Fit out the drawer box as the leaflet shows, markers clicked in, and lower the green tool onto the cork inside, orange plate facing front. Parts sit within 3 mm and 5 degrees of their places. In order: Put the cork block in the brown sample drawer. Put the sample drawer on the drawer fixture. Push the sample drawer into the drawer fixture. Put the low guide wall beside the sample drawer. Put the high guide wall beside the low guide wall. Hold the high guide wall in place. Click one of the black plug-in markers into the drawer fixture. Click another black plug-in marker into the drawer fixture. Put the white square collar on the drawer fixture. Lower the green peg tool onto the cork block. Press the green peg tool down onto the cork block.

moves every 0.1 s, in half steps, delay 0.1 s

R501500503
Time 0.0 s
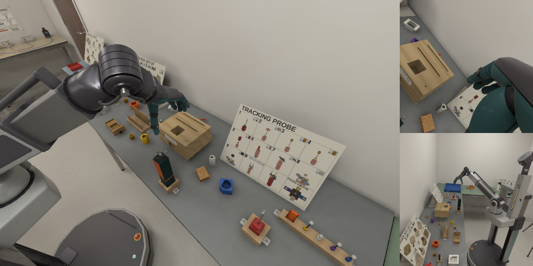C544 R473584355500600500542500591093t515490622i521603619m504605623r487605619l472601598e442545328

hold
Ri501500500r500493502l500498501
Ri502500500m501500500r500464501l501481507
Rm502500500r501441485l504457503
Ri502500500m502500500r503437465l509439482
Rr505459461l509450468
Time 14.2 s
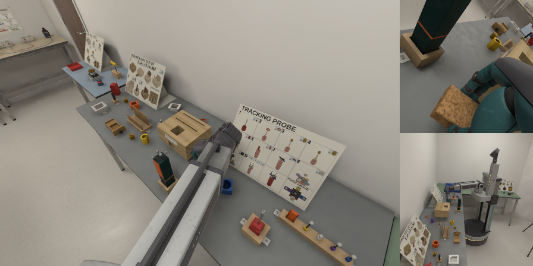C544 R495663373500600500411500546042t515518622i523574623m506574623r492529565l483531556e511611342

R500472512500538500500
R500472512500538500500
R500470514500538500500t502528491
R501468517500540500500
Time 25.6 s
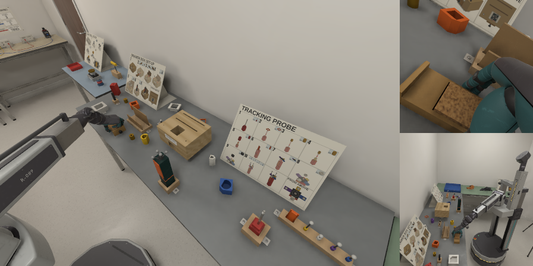C544 R358683459485598514569500572063t515509622i524587623m506586623r492532578l482532571e350629405

Ri500489500m501500500
Rt501503499i500499500m500498499
Rt502518497i499493500m500491498r500499496l501499497
Rt503531492i499486499m499482496
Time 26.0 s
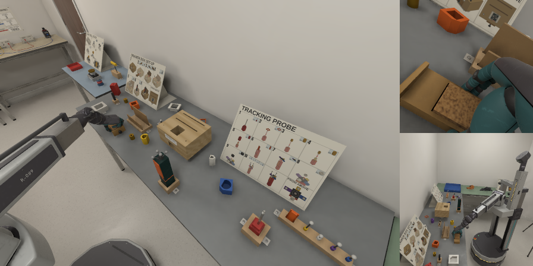C544 R358683459485598514569500572056t515512622i524583623m506583623r492532578l482532571e350629405

Rt503534491i499483499m499481496r500499496l502499496
Rt503536489i499480498m499479495r500499496l502500496
Rr500499496l502500496
Rm500479495r500499496l501499496
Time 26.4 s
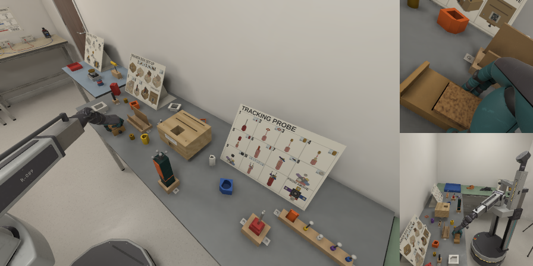C544 R358683459485598514569500573053t515514622i524582623m506582623r492530574l483531565e350629405

Rr500499496l501499496
R503498499r500499496l500499496
R504486498500506500500r500499496
R506472494500512500500r500499496l500500497
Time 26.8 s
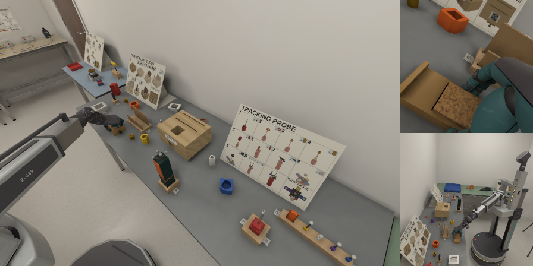C544 R358683459485598514569500572053t515514622i524582623m507582623r492529569l483530560e350629405

R514464485500520500500r500499496
R521464475498526499500
R529468466497532498500r500500497l500501499
R535470460497536498500
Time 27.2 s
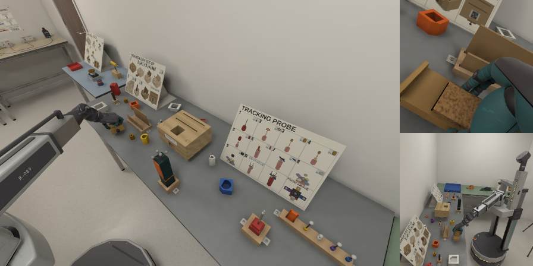C544 R361676455488598516580500560053t515514622i524582623m507582623r492528566l483530558e348624403

R539472456497536498500
R543474454497536498500r499501498l501500500
R547476449496536500500
R549478448496538500500
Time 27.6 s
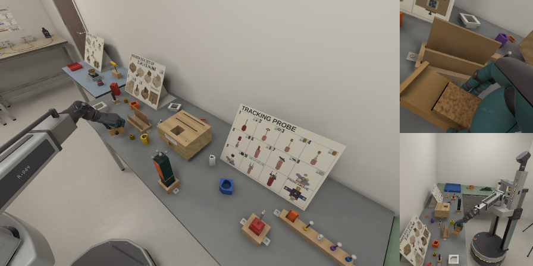C544 R370670445494598516593500537053t515514622i524582623m507582623r492529564l483531557e349618399

R553480446496538500500
R557480444496536500500
R562482440496536500500
R566484440496538500500
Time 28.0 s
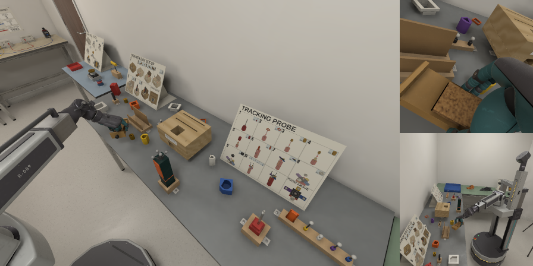C544 R381666434498599515599501511053t515514622i524582623m507582623r492529564l483531556e354614395

R568486437496538500500
R572488435496538500500
R575492434496536500500
R578496433494536501500
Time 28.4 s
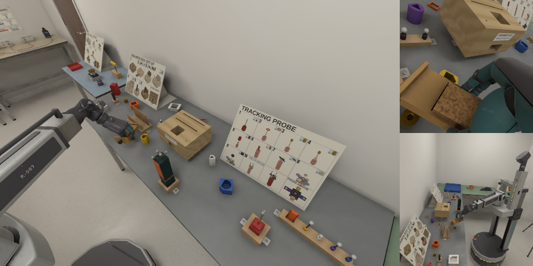C544 R396663420502599513599501483053t515514622i524582623m507582623r492529564l483531556e363611390

R581500433494538501500
R582502434497538501500
R582508434497536501500
R581512435494536501500
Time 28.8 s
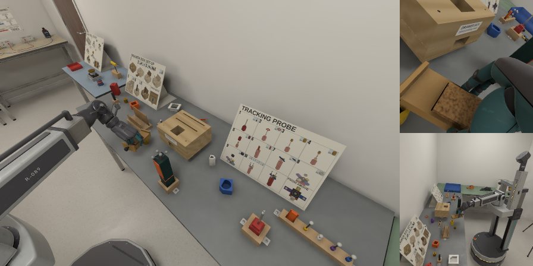C544 R413663406504599511590501457053t515514622i524582623m507581623r492529564l483531556e376611386

R578514440494536501500
R575516446497536501500
R565516454497532501500
R553514460497526501500
